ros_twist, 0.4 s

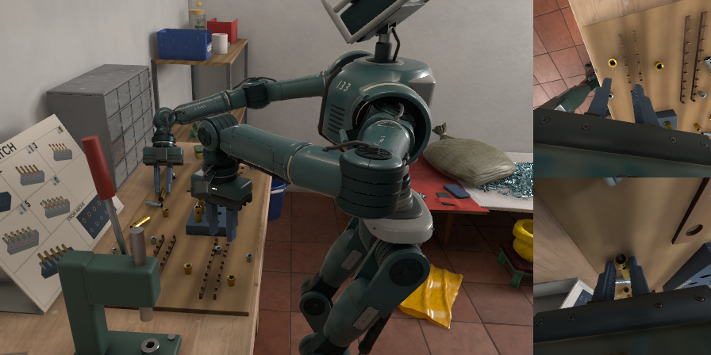R 598 -36 29, -6 55 -83, -99 -11 0, 20. L 367 337 133, -1 0 -100, 90 -44 -1, 32. Base. Camera 252 1066 598, 4 -90 -42, -100 -5 3

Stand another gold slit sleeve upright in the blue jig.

right_twist: {linear: {x: -0.001, y: 0.001, z: 0.010}, angular: {x: -0.01, y: -0.01, z: 0.01}}
right_gripper: {position: 0.000}
left_twist: {linear: {x: 0.000, y: 0.000, z: 0.000}, angular: {x: 0.00, y: 0.00, z: 0.00}}
left_gripper: {position: 0.032}
cmd_vel: {linear: {x: 0.000, y: 0.000}, angular: {z: 0.000}}
